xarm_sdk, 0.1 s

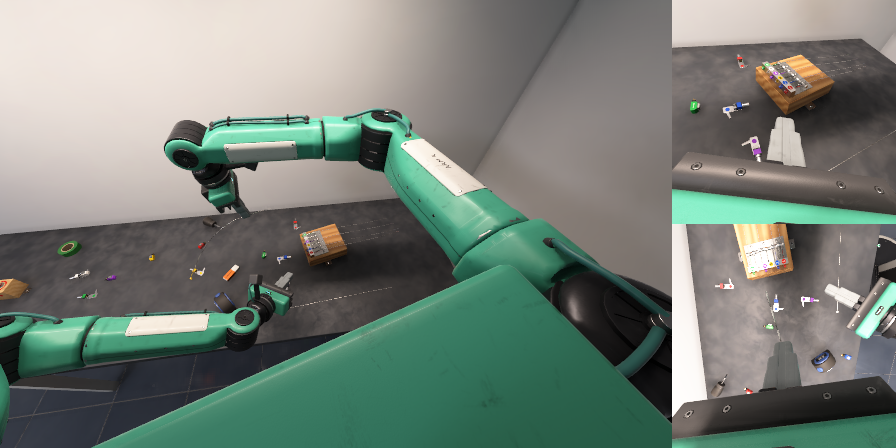R 580 49 311, -2 -17 -99, -100 5 1, 0. L 460 -6 114, 65 -60 -47, -68 -73 0, 0. Base. Head -22 51. Camera 127 -27 758, 57 -24 -78, -38 -93 0
right.set_servo_cartesian([580.3, 48.7, 310.8, 179.6, -9.8, -92.8])
right.set_gripper_position(0)
left.set_servo_cartesian([459.7, -5.9, 113.8, 179.8, -62.1, -42.7])
left.set_gripper_position(0)
base.move(0.0, 0.0, 0.0)
head.move(-22.1, 51.4)

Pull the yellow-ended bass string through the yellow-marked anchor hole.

right.set_servo_cartesian([580.7, 78.7, 303.8, 180.0, -9.5, -92.9])
left.set_servo_cartesian([459.6, -5.7, 114.1, 179.9, -62.0, -42.9])
